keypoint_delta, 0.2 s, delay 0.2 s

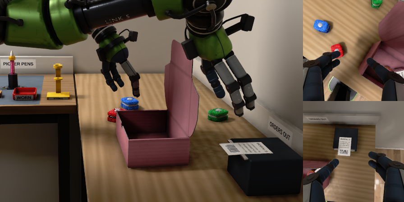R 150 214 800, 42 89 15, 32 1 -95, 71, tips 0 -45 146, 12 44 147, -12 44 147. L -55 299 1175, 30 92 26, 63 2 -78, 64, tips 0 41 145, 12 -40 146, -12 -40 147. Base. Camera 410, 1 27 96, 100 -4 0

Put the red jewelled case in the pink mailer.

R500500500498500504501500496t500500500i500501500m500501500 L489516540503497543457499505t500500500i500500500m500500500 B500500500
